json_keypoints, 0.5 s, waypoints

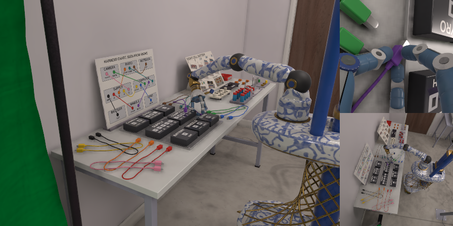R 542 -24 818, -52 52 -67, 38 85 37, 16, tips 0 -14 147, 14 8 147, -15 10 147. Base. Camera -104 1365 1375, 50 -80 -34, -85 -53 0
{"arm": {"points": [604.8, -86.9, 899.2, 535.4, -39.4, 811.8, 548.9, -9.1, 824.8], "thumb": [0.0, -13.7, 146.5], "index": [13.8, 7.8, 147.0], "middle": [-14.6, 10.3, 147.0]}, "base": [0.0, 0.0, 0.000]}

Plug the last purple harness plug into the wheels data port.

{"arm": {"points": [605.8, -85.3, 896.4, 538.1, -31.4, 812.6, 545.6, -14.4, 819.9], "thumb": [0.0, -5.0, 142.6], "index": [1.8, 0.6, 140.6], "middle": [-3.7, 2.3, 141.1]}, "base": [-0.3, -0.1, 0.000]}
